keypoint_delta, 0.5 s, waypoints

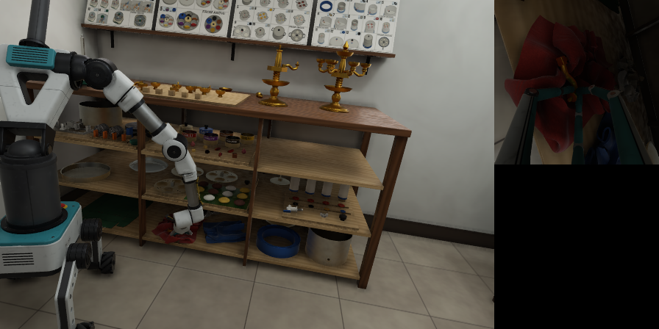R -267 940 1486, -13 68 72, 79 -37 49, 4, tips 0 -12 198, 4 3 198, -4 8 197. Base. Camera 1016, 3 33 94, 100 -10 0

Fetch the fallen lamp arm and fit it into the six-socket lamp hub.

R501494494503490510496492505t500504500i495497499m500494501 B500500500
